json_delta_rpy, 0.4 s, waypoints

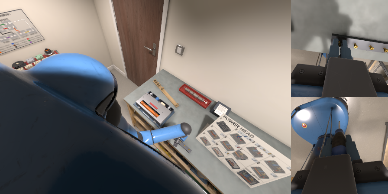R 140 -219 797, 0 0 -100, -9 -100 0, 30. L 396 13 856, 0 0 -100, -2 -100 0, 8. Base. Head 44 56. Camera 82 49 1728, 40 39 -83, 70 -72 0

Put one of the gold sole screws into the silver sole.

{"right": {"position": {"x": -0.1, "y": 0.2, "z": 0.1}, "rotation": {"roll": -0.2, "pitch": 0.1, "yaw": 0.6}, "grip": 0.00}, "left": {"position": {"x": 0.0, "y": 0.0, "z": 34.0}, "rotation": {"roll": 0.2, "pitch": -0.3, "yaw": 0.0}, "grip": 0.00}, "base": {"forward": 0.0, "left": -0.1, "turn_left": 0.0}, "head": {"pan": -0.2, "tilt": -0.7}}
